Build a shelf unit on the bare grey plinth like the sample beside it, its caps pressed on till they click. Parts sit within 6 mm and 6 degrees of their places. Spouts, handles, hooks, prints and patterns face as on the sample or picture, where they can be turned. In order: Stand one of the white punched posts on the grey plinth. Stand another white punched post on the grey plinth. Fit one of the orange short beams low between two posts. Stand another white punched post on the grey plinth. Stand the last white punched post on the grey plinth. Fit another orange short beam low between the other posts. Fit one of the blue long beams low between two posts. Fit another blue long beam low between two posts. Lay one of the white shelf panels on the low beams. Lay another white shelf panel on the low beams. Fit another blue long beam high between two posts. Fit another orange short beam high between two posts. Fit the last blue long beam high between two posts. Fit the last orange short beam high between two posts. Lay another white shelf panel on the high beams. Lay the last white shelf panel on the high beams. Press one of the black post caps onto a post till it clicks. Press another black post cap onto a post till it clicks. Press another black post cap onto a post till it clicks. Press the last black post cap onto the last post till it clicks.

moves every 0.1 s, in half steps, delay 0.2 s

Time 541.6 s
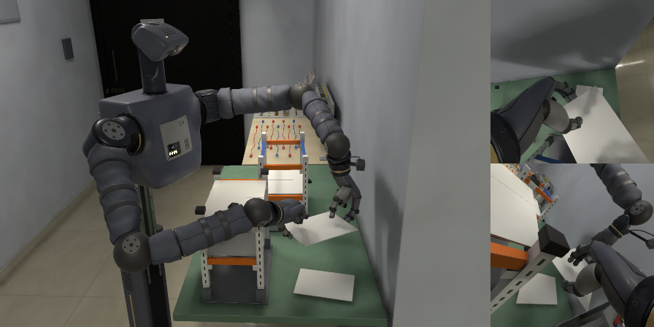C521 R526660537535589530548455575041t515519625i524574625m506574625r490540566l479539560e428640473 L562660550459588477419453464040t515481624i524425625m507426625r490460566l479461560e542585629

R491446518t496509498 L485446506
R491450520500504498500 L485452508498504502500
R493452519502504498500 L487454508498506502500
R493456521502504498500 L489456508500506502500i499505499
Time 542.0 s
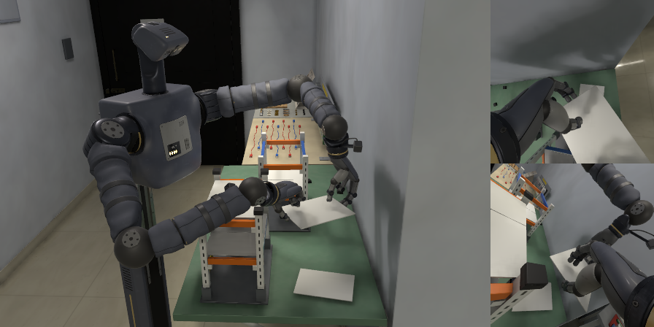C521 R524649540535589529550456575040t515519624i524574625m506574625r490540566l479539560e430636471 L560648552459588478419453465041t515481624i524425626m507425625r490460566l479461560e541581633

R495456521500504498500 L487458510500506502500m499505500
R495456521500506500500 L487458510500508500500e494476513
R496456523500506500500 L489458510498508500500
R496458525500506498500 L490458512498506502500
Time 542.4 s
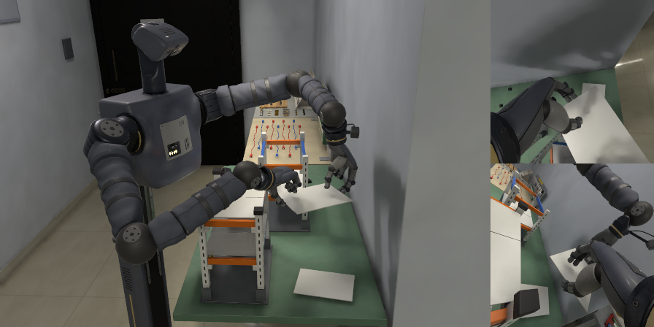C521 R523639544536589528552456573040t515519624i524574625m506574625r490540566l479539560e432633470 L559639555458588479418453468041t515481624i524425625m506425625r490460566l479461560e540576636

R496458525502506498500 L490460512500506502500i500506500
R498460525502504498500 L490460512500508502500
R498462523500504498500 L492462511
R497462521500506498500 L492464511500506502500m501506498
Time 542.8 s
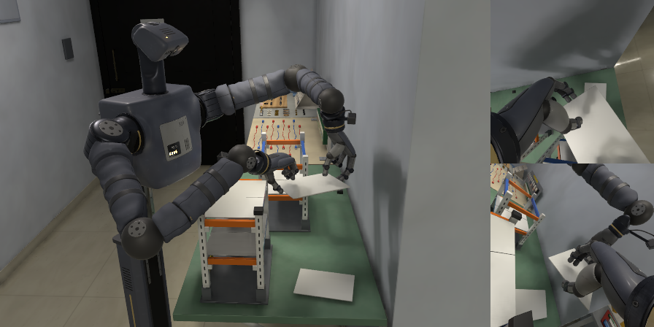C521 R521631548538589527556455570041t515519624i524574625m506574625r490540566l479539560e436630470 L558630558457589481416454472041t515481624i524425626m506425626r490460566l479461560e539573639

R497466521 L489468510i500506499
R499472516 L489472510498504502500
R500480512t497510499 L491480508
R503488506
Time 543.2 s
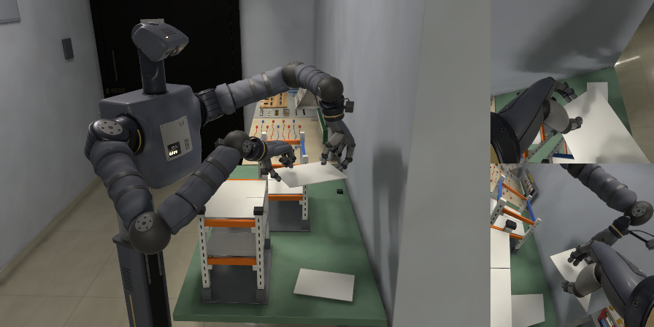C521 R520624552539589525558455568041t515519624i524574625m506574625r490540566l479539560e440627471 L558623561457588483415453474040t515481624i524426626m507426625r490460566l479461560e538571642

Li499505498
Lm499505499
hold
Rt496511498 Li499505499
